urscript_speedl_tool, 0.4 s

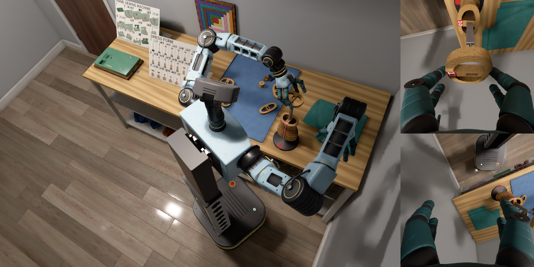R 338 1013 512, 0 100 0, -59 0 80, 112, tips 19 -66 131, 19 66 131, -19 66 131, -19 -66 131. L 248 1095 799, 43 81 -40, 68 0 74, 68, tips 18 44 131, 19 -41 131, -19 -51 131, -19 51 131. Base. Camera 1504, -14 85 51, 99 16 0

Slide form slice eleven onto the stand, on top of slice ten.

speedl(in_tool([0.000, 0.000, 0.000, 0.00, 0.00, 0.00]), a=5) # right
rq_move(0) # right
set_thumb([0.000, 0.000, 0.000]) # right
set_index([0.000, 0.000, 0.000]) # right
set_middle([0.000, 0.000, 0.000]) # right
set_ring([0.000, 0.000, 0.000]) # right
speedl(in_tool([0.057, -0.001, 0.084, 0.00, 0.00, 0.00]), a=5) # left
rq_move(132) # left
set_thumb([0.000, 0.000, 0.000]) # left
set_index([0.000, 0.000, 0.000]) # left
set_middle([0.000, 0.000, 0.000]) # left
set_ring([0.000, 0.000, 0.000]) # left
set_base([0.000, 0.000, 0.000])
